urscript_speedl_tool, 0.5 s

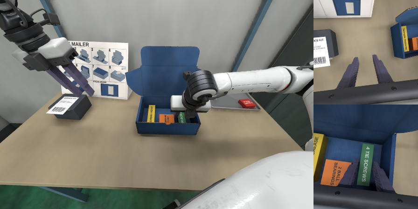R 116 389 350, 1 91 42, 100 0 -3, 42. L -260 235 326, 18 97 17, 98 -17 -6, 40. Base. Head -25 42. Camera 418, 0 67 74, 100 0 0

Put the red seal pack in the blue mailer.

speedl(in_tool([0.071, 0.078, -0.175, 0.00, 0.00, 0.00]), a=5) # right
rq_move(100) # right
speedl(in_tool([0.000, 0.000, 0.000, 0.00, 0.00, 0.00]), a=5) # left
rq_move(175) # left
set_base([0.000, 0.000, 0.000])
set_head([0.00, 0.00])
